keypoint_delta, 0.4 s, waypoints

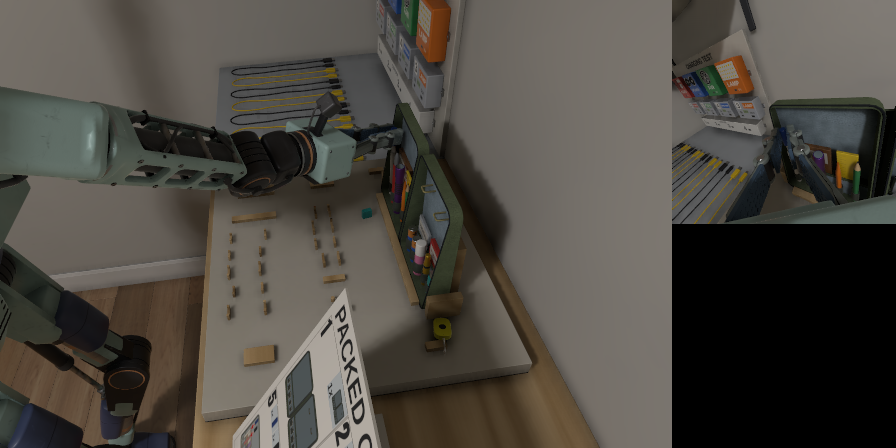R 70 449 700, 73 27 63, 65 0 -76, 10. Base. Camera 618, -2 68 73, 100 4 0

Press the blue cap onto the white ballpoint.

R499522500504499496498499503 B500500500
